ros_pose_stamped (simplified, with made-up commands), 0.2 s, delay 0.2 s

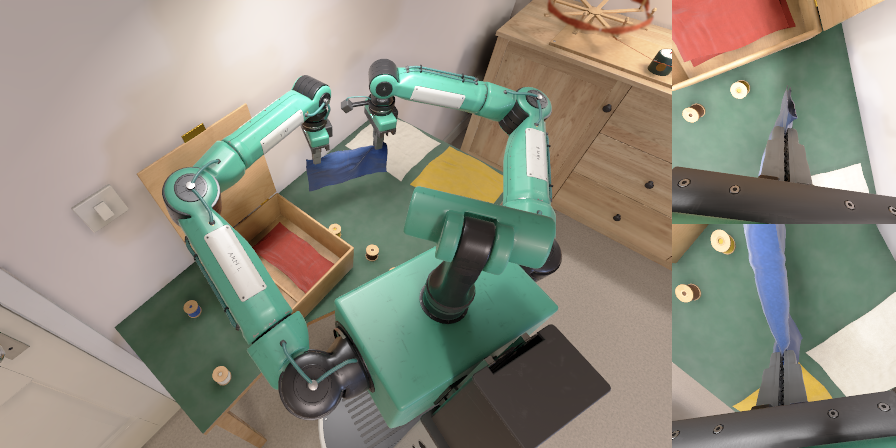R 570 -215 251, 0 0 -100, 98 -18 0, 2. L 607 -37 250, 0 1 -100, 98 -18 0, 2. Base. Camera -95 275 1019, 51 -27 -82, -49 -87 -2
right_pose: {position: {x: 0.5698, y: -0.2145, z: 0.2513}, orientation: {x: -0.768, y: -0.640, z: 0.002, w: 0.001}}
right_gripper: {position: 0.0022}
left_pose: {position: {x: 0.6074, y: -0.0368, z: 0.2505}, orientation: {x: -0.769, y: -0.640, z: -0.003, w: 0.002}}
left_gripper: {position: 0.0022}
base: {forward: 0.0000, left: 0.0000, turn_left: 0.000}

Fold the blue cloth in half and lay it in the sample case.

right_pose: {position: {x: 0.5393, y: -0.1827, z: 0.2559}, orientation: {x: -0.828, y: -0.560, z: 0.002, w: 0.002}}
right_gripper: {position: 0.0000}
left_pose: {position: {x: 0.6123, y: -0.0174, z: 0.2534}, orientation: {x: -0.828, y: -0.560, z: -0.002, w: 0.003}}
left_gripper: {position: 0.0000}
base: {forward: 0.0000, left: -0.0001, turn_left: 0.000}
